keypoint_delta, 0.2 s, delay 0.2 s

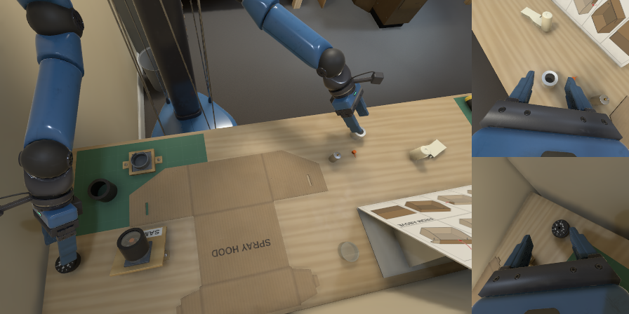R -379 558 -10, -15 68 -72, -80 35 49, 74. L 427 581 366, 66 63 -41, -53 0 -85, 62. Base. Camera 649, 5 93 37, 100 -5 0

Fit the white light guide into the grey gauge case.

R489531501514516514481454462
